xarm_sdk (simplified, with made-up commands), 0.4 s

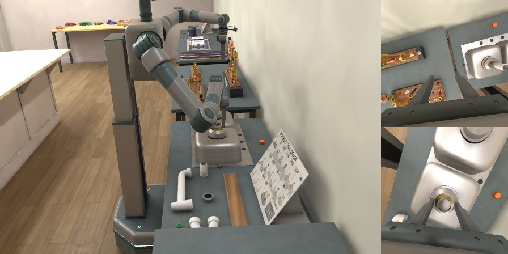R 412 -101 183, 0 0 -100, 97 24 0, 67. L 505 500 427, 0 0 -100, -11 -99 0, 67. Base. Camera 278 -1848 984, -1 91 -42, 100 -1 -4
right.set_servo_cartesian([411.8, -101.2, 182.9, 179.9, 0.0, 103.8])
right.set_gripper_position(447)
left.set_servo_cartesian([504.8, 500.4, 426.5, 179.9, 0.1, -6.4])
left.set_gripper_position(442)
base.move(0.0, 0.0, 0.0)

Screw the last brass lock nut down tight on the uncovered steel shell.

right.set_servo_cartesian([411.6, -101.5, 182.4, 180.0, 0.0, 148.1])
left.set_servo_cartesian([504.7, 500.3, 426.7, 179.8, 0.1, -6.4])
base.move(0.0, -0.1, 0.0)
